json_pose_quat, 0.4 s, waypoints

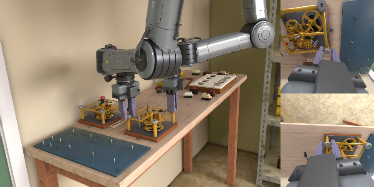R 232 -67 73, 0 0 -100, -23 97 0, 28. L 347 70 73, 0 0 -100, 27 96 0, 28. Base. Camera -260 836 455, 55 -78 -30, -82 -56 -6
{"right": {"position": [0.232, -0.067, 0.073], "rotation": [0.001, -0.116, 0.993, 0.002], "gripper": 0.028}, "left": {"position": [0.347, 0.070, 0.073], "rotation": [0.002, -0.134, -0.991, 0.000], "gripper": 0.028}, "base": [0.000, 0.000, 0.000]}

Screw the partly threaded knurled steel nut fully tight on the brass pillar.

{"right": {"position": [0.233, -0.067, 0.073], "rotation": [0.001, -0.328, 0.945, 0.002]}, "left": {"position": [0.348, 0.069, 0.074], "rotation": [-0.001, 0.088, -0.996, -0.002]}}
